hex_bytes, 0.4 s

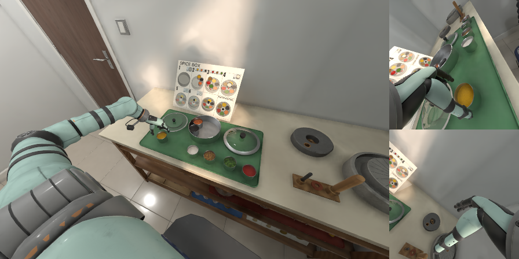R 369 32 248, 0 100 0, 53 0 85, 81, tips 13 -10 103, 18 89 104, 3 90 105. L -206 503 455, 1 100 0, -99 1 -15, 50, tips 13 4 105, 13 -82 105, 5 -36 62. Base. Head 32 42. Camera 569, -4 73 68, 100 5 0

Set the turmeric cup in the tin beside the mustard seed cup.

80080580280080080000080080080080080080080080080080780D8608008008006807FE7D48017FF826800800800800800800800800800
